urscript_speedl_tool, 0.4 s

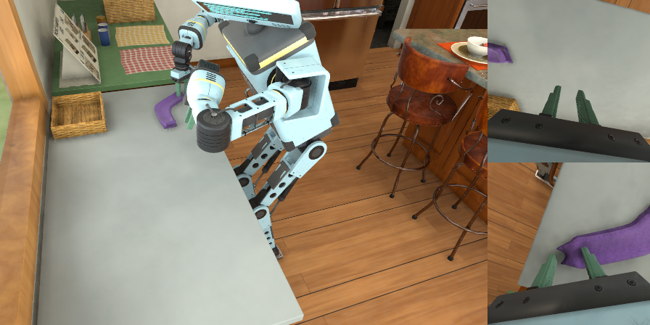R -245 920 1566, -3 100 -5, -51 -6 -86, 48. L -158 782 1112, -32 94 -10, 31 0 -95, 30. Base. Camera 1741, 4 65 76, 100 -5 0

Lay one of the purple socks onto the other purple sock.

speedl(in_tool([0.000, 0.000, 0.009, 0.00, 0.00, 0.00]), a=5) # right
rq_move(143) # right
speedl(in_tool([0.000, 0.000, 0.000, 0.00, 0.00, 0.00]), a=5) # left
rq_move(186) # left
set_base([0.000, 0.000, 0.000])
